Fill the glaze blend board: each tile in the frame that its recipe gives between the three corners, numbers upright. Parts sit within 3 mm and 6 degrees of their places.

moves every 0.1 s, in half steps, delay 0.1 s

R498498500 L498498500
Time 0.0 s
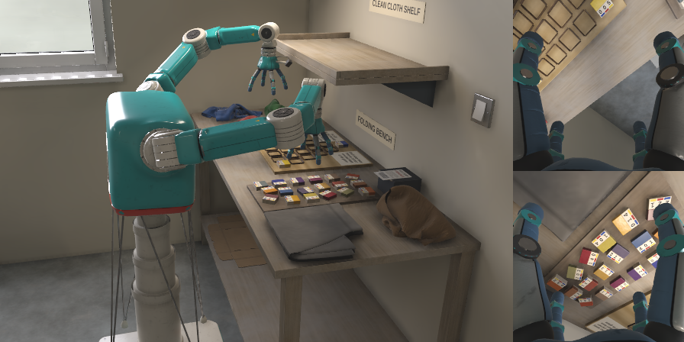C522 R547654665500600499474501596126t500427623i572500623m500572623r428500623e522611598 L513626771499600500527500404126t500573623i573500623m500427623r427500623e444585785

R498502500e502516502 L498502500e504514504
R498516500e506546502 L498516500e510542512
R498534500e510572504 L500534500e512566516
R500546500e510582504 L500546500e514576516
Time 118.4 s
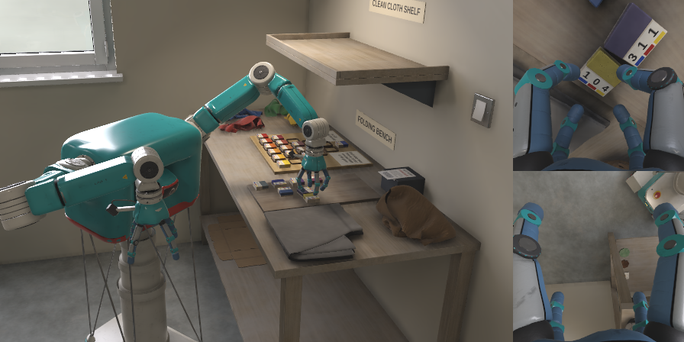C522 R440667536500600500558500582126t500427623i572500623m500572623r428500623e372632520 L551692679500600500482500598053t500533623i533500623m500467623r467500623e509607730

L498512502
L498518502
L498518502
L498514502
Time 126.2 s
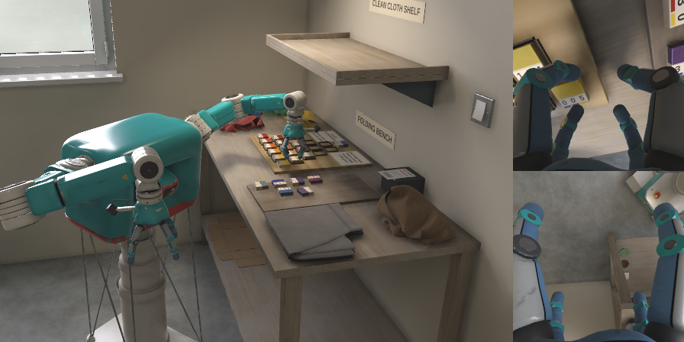C522 R440667536500600500558500582126t500427623i572500623m500572623r428500623e372632520 L539686747500600500565500424054t500534623i533500623m500467623r467500623e480649786

B500500474
L498498500 B500499464
R498498500 L500498498 B500498455
L502498496 B500497447
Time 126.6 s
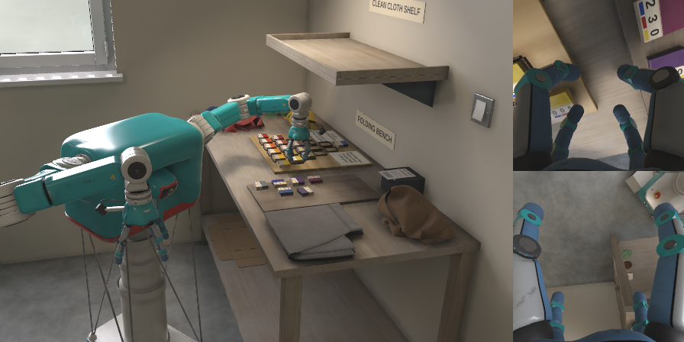C522 R432667535500600500563500578126t500427623i572500623m500572623r428500623e363632523 L544686739500600499560500420054t500534623i533500623m500467623r467500623e488649782

R498498500 B500496439
R498498500 B500494434
L500498498 B500493429
R498498500 B500491425
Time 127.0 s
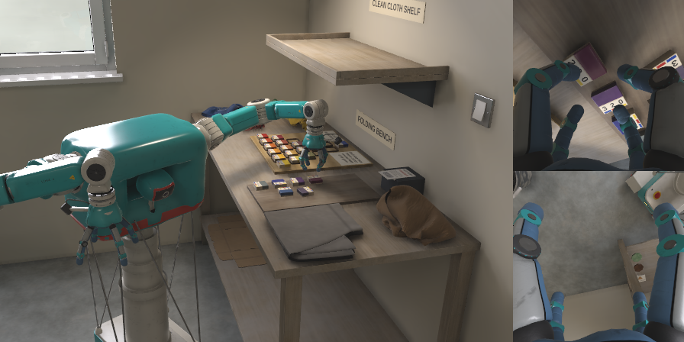C522 R411667532500600500575500566126t500427623i572500623m500572623r428500623e341632532 L557686713500600499545500411054t500534623i533500623m500467623r467500623e509648765

B500489423
B499487424
B498485427
B497483429
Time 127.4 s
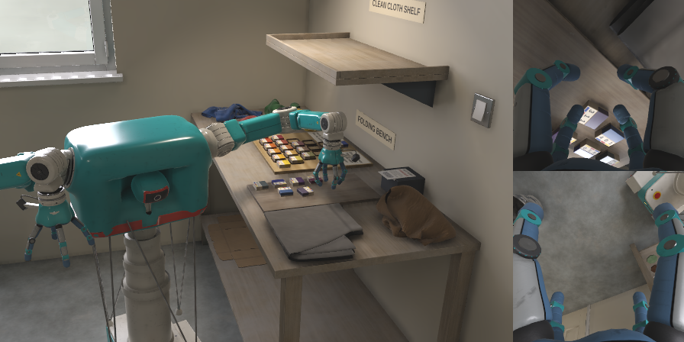C522 R381668534500600500589500546126t500427623i572500623m500572623r428500623e313632551 L567686674500600500522500403054t500534623i533500623m500467623r467500623e533648736

R500498498 B497480430
B497478432
B496476440
L500498502 B496474446
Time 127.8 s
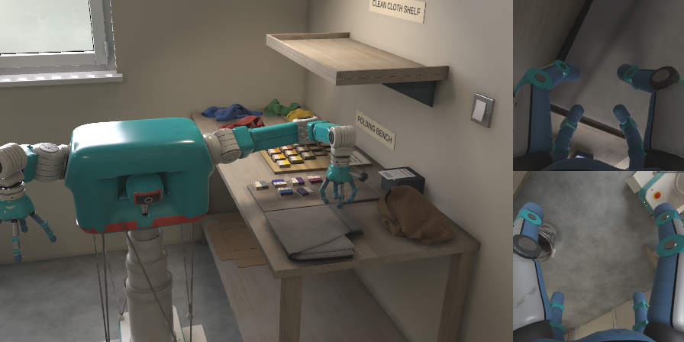C522 R356668541500600500597500525126t500427623i572500623m500572623r428500623e293632573 L567686638500600500501500400054t500534623i533500623m500467623r467500623e548648706

B497472448
B498471453
B499470464
B500468475
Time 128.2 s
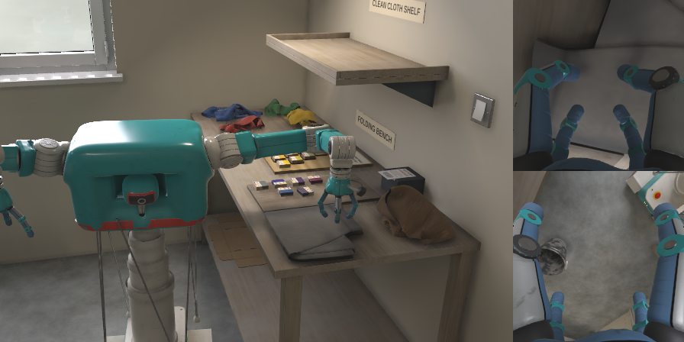C522 R340668550500600500599500511126t500427623i572500623m500572623r428500623e283632590 L563685615500600500486500401054t500534623i533500623m500467623r467500623e554648685

L500498504 B501467485
B499467493
R502496504 B493466500
B484468497
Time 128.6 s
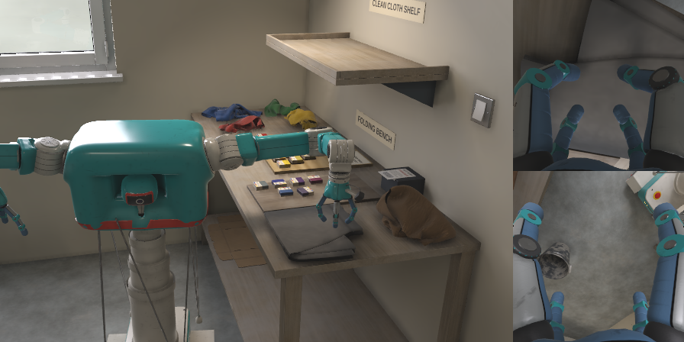C522 R338668552500600500600500509126t500427623i572500623m500572623r428500623e282632594 L563686613500600500484500401054t500534623i533500623m500467623r467500623e555649684

B475469497
B466470502
B458471508
R500496502 L500498504 B451473512
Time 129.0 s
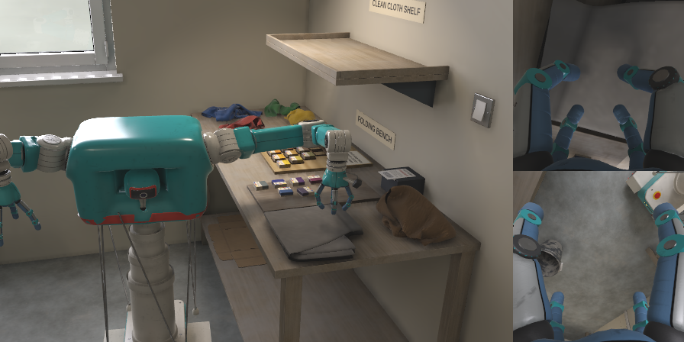C522 R343668561500600500599500515126t500427623i572500623m500572623r428500623e284632598 L563686636500600500491500400054t500534623i533500623m500467623r467500623e551649706

L500498504 B445475516
B440477519
B437479520
B436481521
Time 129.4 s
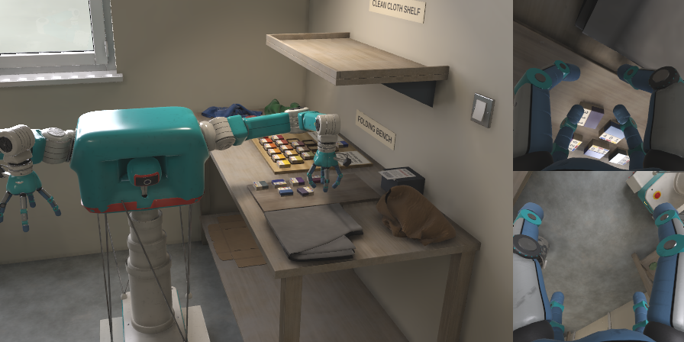C522 R351667582500600500596500528126t500427623i572500623m500572623r428500623e288632614 L559686686500600500503500400054t500534623i533500623m500467623r467500623e536649759

R500498500 B437483521
R502498500 L502498500 B440485520
B444487517
L502498498 B449488514
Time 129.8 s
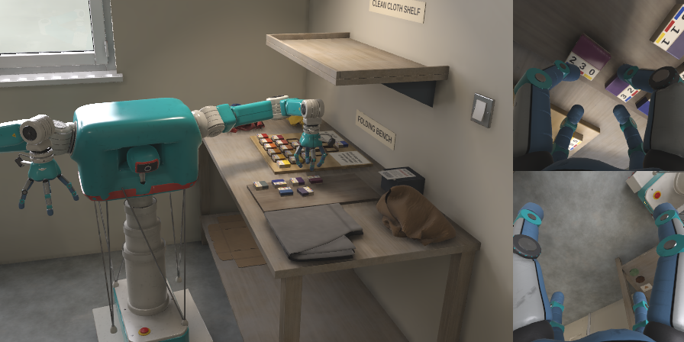C522 R355667601500600500593500538126t500427623i572500623m500572623r428500623e289632623 L551686726500600499514499401054t500534623i533500623m500467623r467500623e523649791

B457490509
B466491503
B475492497
B485492490
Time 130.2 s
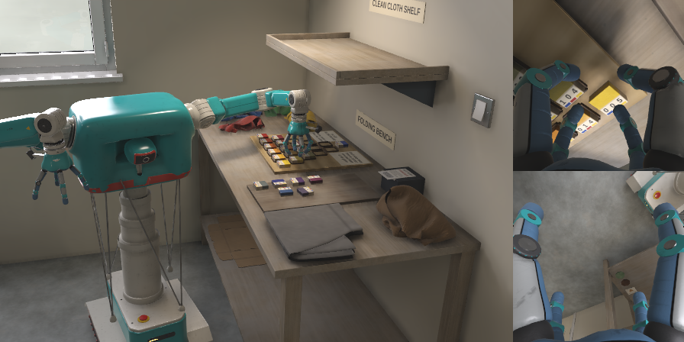C522 R358667616500600500589500546126t500427623i572500623m500572623r428500623e290632632 L543686758500600499523499403054t500534623i533500623m500467623r467500623e509649819

hold
hold
hold
hold
